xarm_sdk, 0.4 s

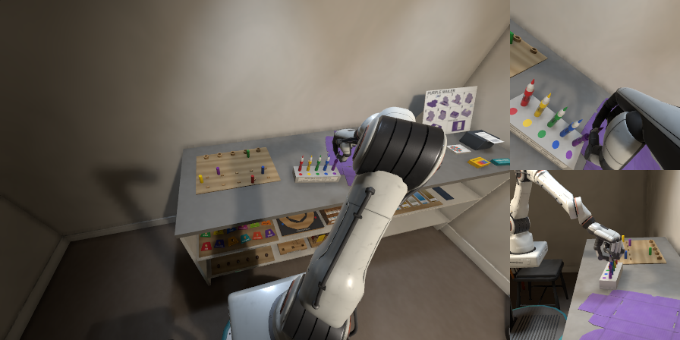R 612 -434 935, 5 -10 -99, 98 -17 7, 0, tips 25 49 154, 26 78 157, 9 64 89, -15 61 79, -31 60 72. Base. Camera 21 135 1520, 70 -17 -69, -24 -97 0
arm.set_servo_cartesian([612.0, -434.2, 935.0, 176.2, 5.0, 80.0])
arm.set_gripper_position(3)
arm.move_thumb(24.5, 49.4, 154.2)
arm.move_index(26.2, 78.1, 156.9)
arm.move_middle(9.5, 64.3, 89.1)
arm.move_ring(-14.6, 61.0, 79.0)
arm.move_little(-31.3, 59.7, 72.2)
base.move(0.0, 0.0, 0.0)

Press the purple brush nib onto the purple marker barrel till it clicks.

arm.set_servo_cartesian([610.1, -434.2, 930.0, 176.2, 5.0, 80.0])
arm.set_gripper_position(0)
arm.move_thumb(25.4, 54.9, 152.3)
arm.move_index(27.2, 72.7, 154.4)
arm.move_middle(9.5, 64.3, 89.0)
arm.move_ring(-14.9, 61.5, 78.6)
arm.move_little(-30.3, 59.1, 72.2)
base.move(0.0, -0.1, 0.0)
